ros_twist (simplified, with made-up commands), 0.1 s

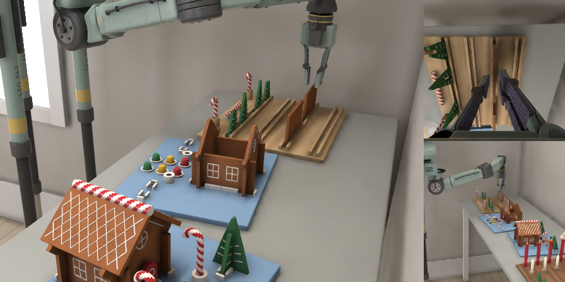R 786 244 118, 0 0 -100, 100 -1 0, 20. Base. Camera 1005 -1017 474, -34 85 -40, 92 39 3

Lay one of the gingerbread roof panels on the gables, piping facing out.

twist: {linear: {x: 0.000, y: 0.000, z: -0.070}, angular: {x: 0.00, y: 0.00, z: 0.00}}
gripper: {position: 0.020}
cmd_vel: {linear: {x: 0.000, y: 0.000}, angular: {z: 0.00}}
